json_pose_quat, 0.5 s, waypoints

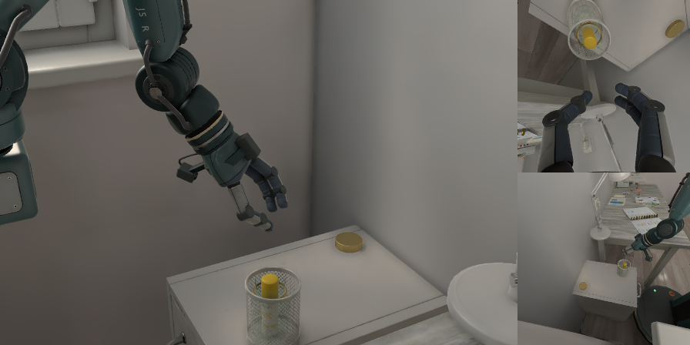R 445 -95 214, 49 -25 -83, 69 70 20, 29, tips 0 -22 122, 10 21 123, -10 21 123. Camera 122 -730 616, 39 81 -43, 90 -44 -1
{"arm": {"position": [0.445, -0.095, 0.214], "rotation": [0.287, 0.386, 0.876, -0.015], "gripper": 0.029, "thumb": [0.000, -0.022, 0.122], "index": [0.010, 0.021, 0.123], "middle": [-0.010, 0.021, 0.123]}}

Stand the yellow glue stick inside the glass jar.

{"arm": {"position": [0.445, -0.095, 0.230], "rotation": [0.287, 0.386, 0.876, -0.017], "thumb": [0.000, -0.022, 0.123]}}
